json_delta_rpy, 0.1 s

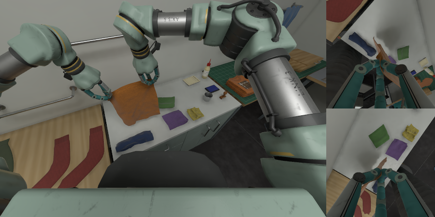R 516 58 776, 25 -11 -96, -87 -46 -18, 0, tips 0 -8 148, 5 4 147, -5 4 148. L 450 254 746, 14 -21 -97, 96 28 8, 0, tips 0 7 148, 7 -5 149, -7 -5 148. Base. Head 0 52. Camera 102 3 1094, 62 0 -79, 0 -100 0

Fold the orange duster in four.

{"right": {"position": {"x": -4.7, "y": -1.3, "z": -4.2}, "rotation": {"roll": 1.3, "pitch": 1.5, "yaw": -1.4}, "grip": 0.14}, "left": {"position": {"x": -4.7, "y": 0.4, "z": -0.1}, "rotation": {"roll": 1.8, "pitch": 0.6, "yaw": 0.0}, "grip": 0.15}}
